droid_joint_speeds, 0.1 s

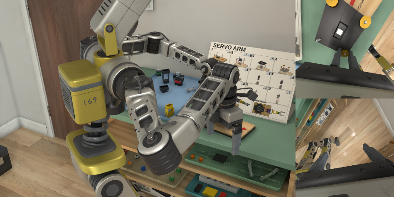R joints 97 110 -74 134 -76 108 -155, 220 -409 249, 0 0 -100, 0 -100 0, 110. L joints 83 12 -97 81 -96 81 17, 457 3 70, -1 0 -100, -79 -61 0, 22. Torso joints 415. Base. Camera -348 -1146 876, 37 81 -46, 89 -44 -6

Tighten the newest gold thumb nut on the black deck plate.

[0.00, 0.00, 0.00, 0.00, 0.00, 0.00, 0.00, 0.00, 0.03, -0.01, -0.04, 0.00, 0.03, -0.03, -1.96, 0.85, 0.000, 0.000, 0.000, 0.00]
